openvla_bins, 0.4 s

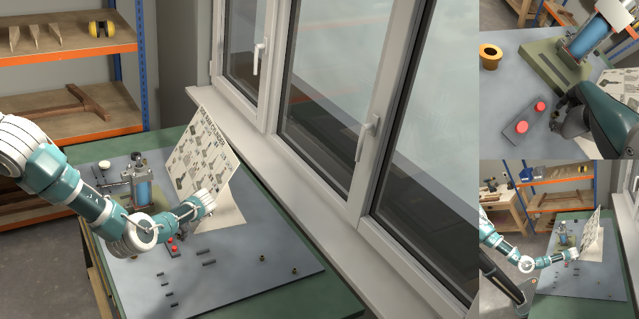R -201 248 1604, -6 83 56, -65 -45 61, 14, tips 15 27 125, 15 67 125, 7 44 74, -10 40 66, -21 39 59. Base. Camera 1920, 6 -83 -56

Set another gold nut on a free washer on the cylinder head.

128 128 128 128 128 128 6 128 135 128 129 122 128 128 128 128 128 128 128 128 128 128 128 128 128
